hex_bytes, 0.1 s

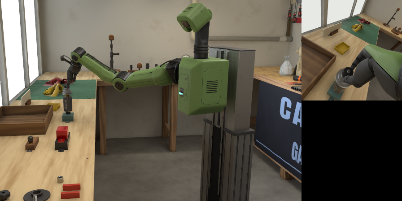R -478 356 1935, -21 98 -6, -27 0 96, 12, tips 20 28 124, 15 65 125, 7 45 62, -10 43 56. Base. Camera 565, 0 22 98, 100 -1 0

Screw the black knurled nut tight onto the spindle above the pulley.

7FC7FB7FE800800800FFF8008008008008008008008008008008008007FD8007F8
